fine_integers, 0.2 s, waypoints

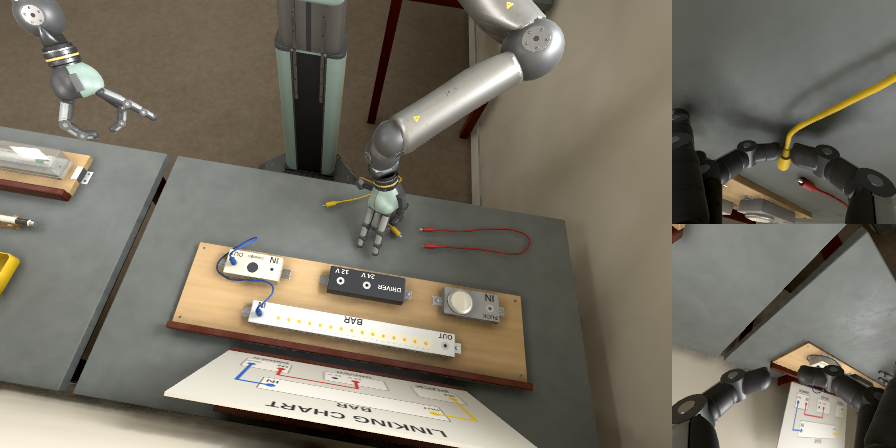R 477 -347 1063, 44 31 -84, -69 72 -10, 22, tips 0 -21 129, 23 103 129, 0 19 131, -23 103 129. L 484 323 872, 30 28 -91, -80 60 -8, 6, tips 0 14 128, 23 -92 138, 0 -9 131, -23 -85 142. Base. Camera 937 195 1722, -46 -2 -89, -16 99 6
47709,-34705,106334,-9988,23762,1662,2245,0,-2084,12906,2303,10254,12913,0,1931,13084,-2303,10254,12900,48443,32286,87150,-12354,24356,1648,573,0,1434,12842,2303,-9154,13830,0,-908,13097,-2303,-8506,14235,0,0,0

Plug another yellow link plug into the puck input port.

47684,-34722,106340,-9987,23759,1662,2253,0,-2126,12897,2303,10301,12946,0,1942,13077,-2303,10241,12916,48421,32254,88281,-12338,24374,1738,0,0,584,12341,2303,-8919,14002,0,591,12148,-2303,-8471,14258,-9,-9,-2
